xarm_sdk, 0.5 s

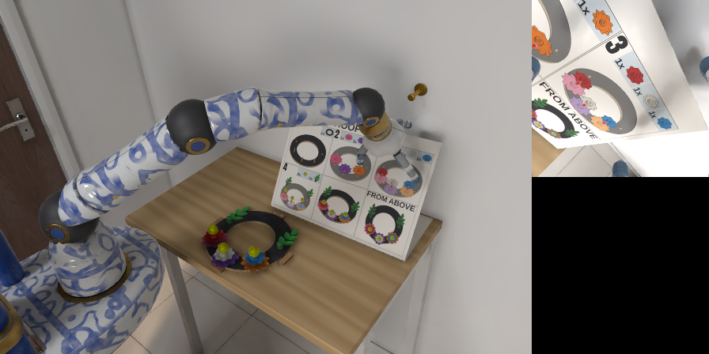R 670 -408 240, 65 1 -76, 38 -87 32, 142, tips 0 -82 147, 71 41 147, -71 41 146. Base. Camera -163 -756 777, 61 57 -56, 64 -77 -8
arm.set_servo_cartesian([670.3, -408.0, 239.9, 157.3, -35.0, 36.9])
arm.set_gripper_position(850)
arm.move_thumb(0.0, -82.5, 146.5)
arm.move_index(70.8, 40.9, 146.8)
arm.move_middle(-71.1, 40.9, 146.0)
base.move(0.0, 0.0, 0.0)

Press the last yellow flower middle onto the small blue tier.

arm.set_servo_cartesian([678.9, -408.4, 219.2, 157.2, -34.9, 37.0])
arm.move_thumb(0.0, -82.7, 147.1)
arm.move_index(71.1, 41.5, 146.1)
arm.move_middle(-71.1, 40.8, 146.1)
base.move(0.1, 0.0, 0.0)
